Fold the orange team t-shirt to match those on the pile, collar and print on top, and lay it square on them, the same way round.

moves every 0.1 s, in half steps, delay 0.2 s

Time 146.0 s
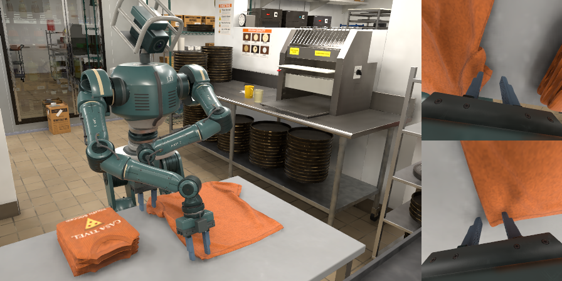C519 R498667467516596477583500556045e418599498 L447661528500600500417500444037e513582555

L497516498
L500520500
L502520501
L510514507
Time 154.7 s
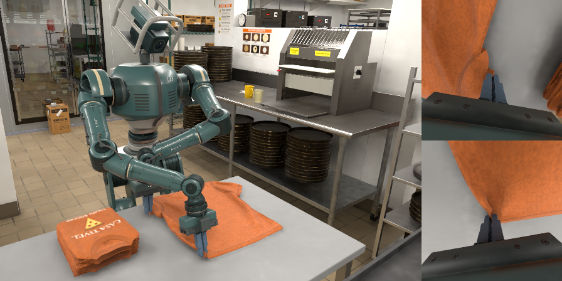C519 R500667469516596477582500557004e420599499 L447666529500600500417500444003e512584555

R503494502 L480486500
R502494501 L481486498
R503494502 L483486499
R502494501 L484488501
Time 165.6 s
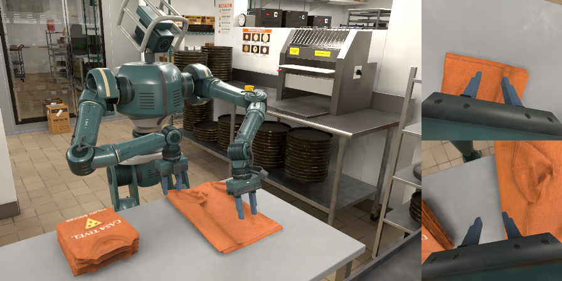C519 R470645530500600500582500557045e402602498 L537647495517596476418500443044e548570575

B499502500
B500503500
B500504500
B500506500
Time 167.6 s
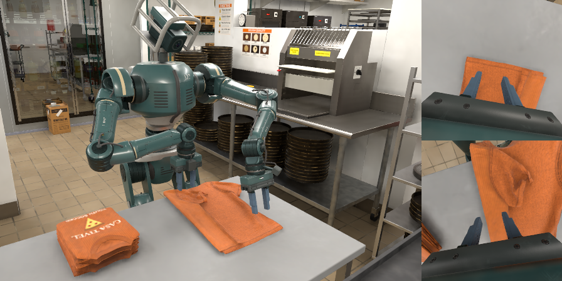C519 R483645539500600500582500557045e415602507 L549647504517596476418500443044e560570584

B500510500
B499510499
B500509499
B500508500
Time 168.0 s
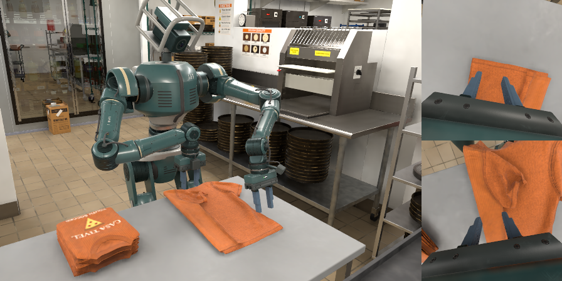C519 R486645542500600500582500557045e418602510 L553647506517596476417500443044e564570587

B500507501
B499507500
B500507500
B500506500
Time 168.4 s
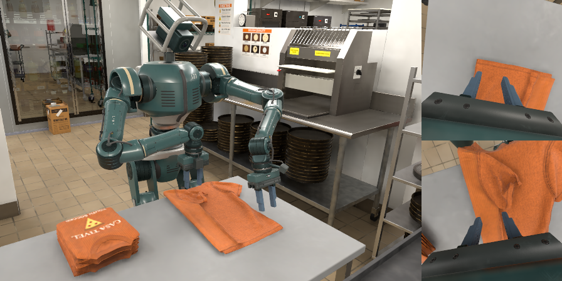C519 R489645544500600500582500557045e421602512 L555647508517596476417500443044e567570589

B500504500
B500503500
B500502500
B500502500
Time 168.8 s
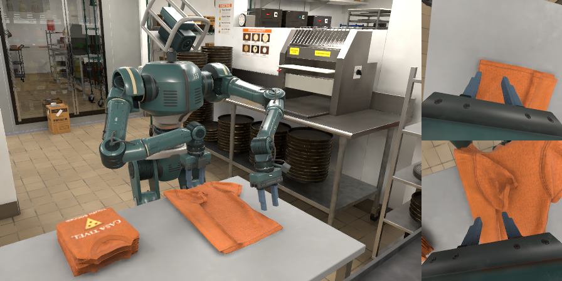C519 R491645545500600500582500557045e423602513 L557647510517596476417500444044e569570590

hold
hold
hold
hold
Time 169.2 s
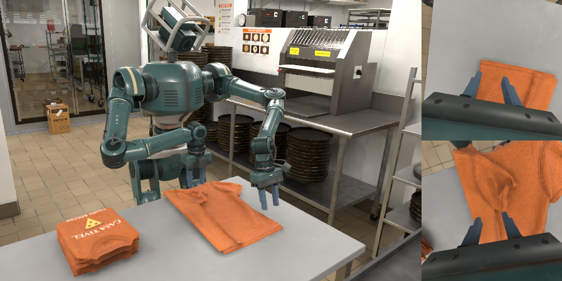C519 R491645545500600500582500557045e424602514 L558647510517596476417500444044e569570591

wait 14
R489520514500500500490 L502502501
R478540529500500500481 L504502501
R473548535 L504502501
R475548536500500500483 L504502501
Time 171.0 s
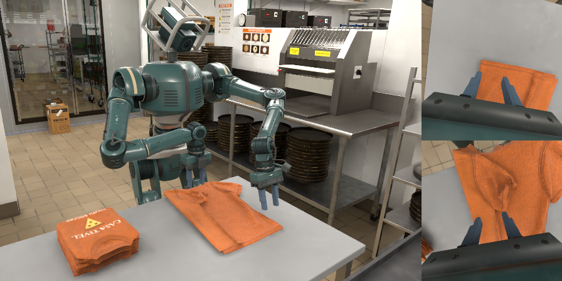C519 R491647546500600500582500557042e423603514 L558647510517596476417500444044e569570591

R475550536 L503504502
R477546533 L504504501
R490536520 L504504501
R504526508 L504502501
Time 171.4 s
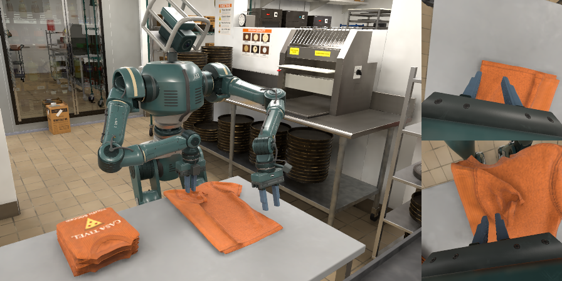C519 R485657554500600500582500557016e419608518 L559648510517596476417500444044e570570591

R512522501 L504502501
R517520501 L504504501
R524512501 L504504501
R532504502 L506502502502500501500
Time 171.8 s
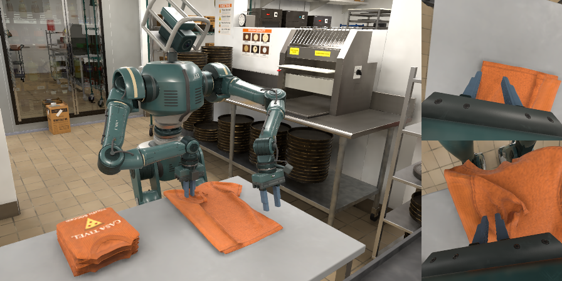C519 R485664557500600500583500556016e419611520 L560649510517596476417500444044e570571591

R537500501 L505502504
R538500499 L503504502
R537500501 L504504501
R537500501 L504504501
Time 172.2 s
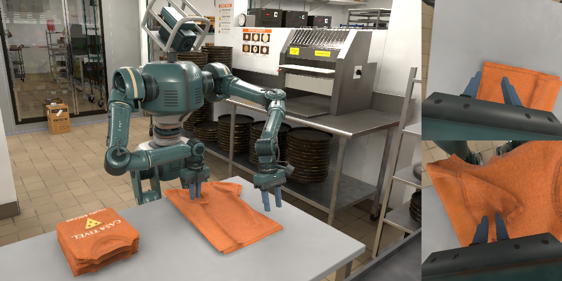C519 R491666557500600500583500556016e425612521 L561649511516596477417500444044e570571592

R537500501 L504502501
R537498501501500498504 L503502502
R532484504 L504502501
R528470509498500499504 L503504502
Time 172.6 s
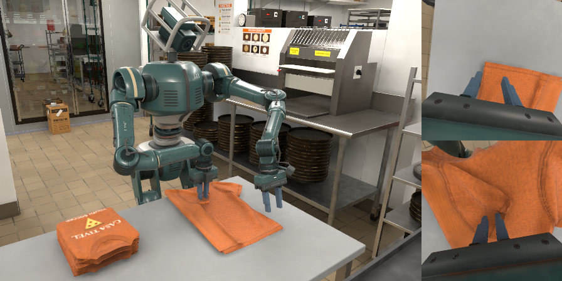C519 R499666557499600500583501556016e432612523 L561650511516596477417500444044e570572592

R525464510 L504504501
R529464512500500500504
R539472528 L503502500
R545482543 L502502501
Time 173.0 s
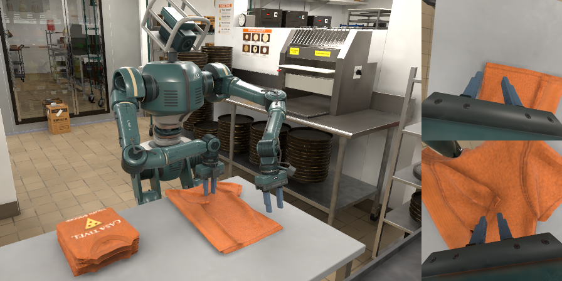C519 R505660559500600499582500557024e439611524 L562651511516596477417500444044e571572592

R532492534 L503502502
hold
hold
hold
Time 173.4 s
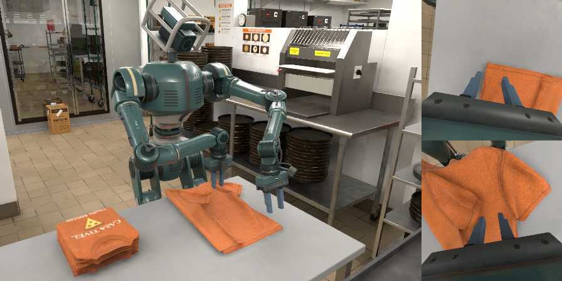C519 R513656565500600500582500557028e448610528 L563651512516596477417500444044e571572593

R523494523500500500504 L503502500
R547488547500500500508
R556484558 L504504501
R554486557500500500504
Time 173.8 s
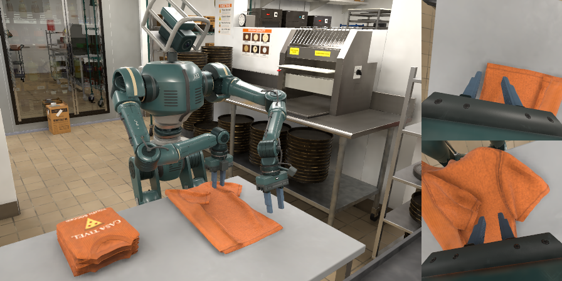C519 R515656567500600500583500556032e450610529 L563651511516596477417500444044e571572593

R553486556 L504502501
R554486557500500500504e565468537 L504502501502500501500
R556486556e562464538 L506504502
R554486552
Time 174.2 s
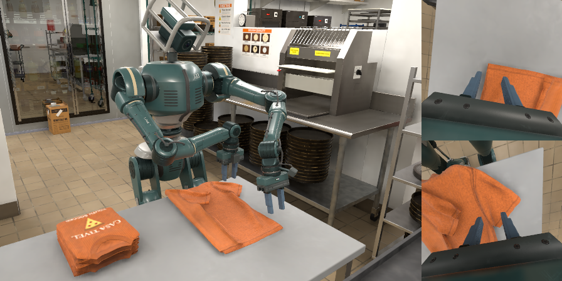C519 R527653579500600500582500557040e464608539 L564652512516596477417500444044e571573593

R532490534 L502502501
R510496513
hold
hold
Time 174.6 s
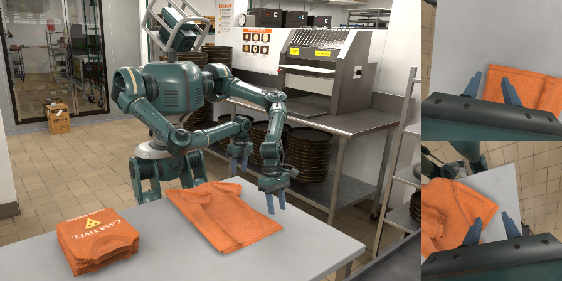C519 R536650590499600500582501557044e475602547 L565652512515596477417500444044e571573593

R504524501 L502518501
R508546503500500500497 L503536502
R508556506 L502544504
R508552506 L503540502
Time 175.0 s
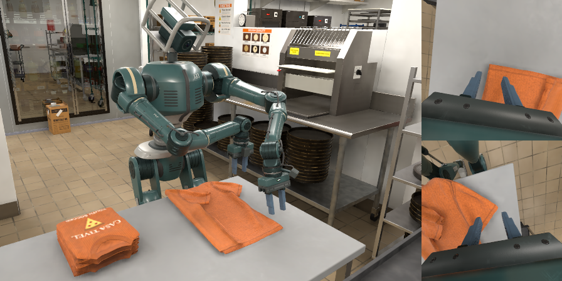C519 R537652590500600500582500557044e475603547 L565654512516596477417500444044e571574593

R505540504 L502532501
R502526501 L502524501
R500520500 L500520500
R500518500 L500516500e494504495
